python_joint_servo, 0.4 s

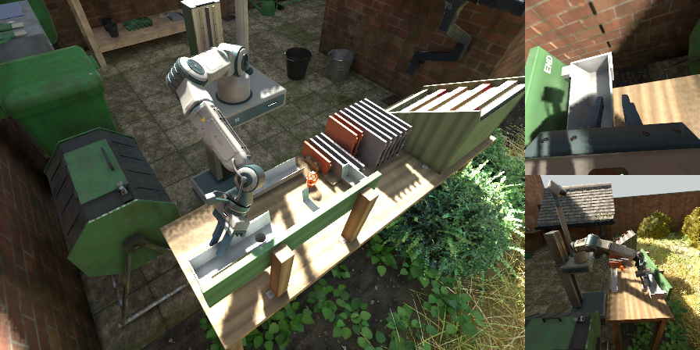R joints -123 -69 -126 76 -104 65 -58, 642 -444 223, 16 -65 -74, -97 3 -23, 31. Torso joints 576. Base. Camera 1015 -571 965, -52 40 -75, 60 80 1
arm.servo_j([-2.142, -1.198, -2.197, 1.324, -1.818, 1.126, -1.015])
arm.gripper.move(0.031)
torso.move(0.576)
base.move(0.000, 0.000, 0.000)

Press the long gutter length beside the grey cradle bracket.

arm.servo_j([-2.115, -1.118, -2.157, 1.400, -1.774, 1.165, -1.014])
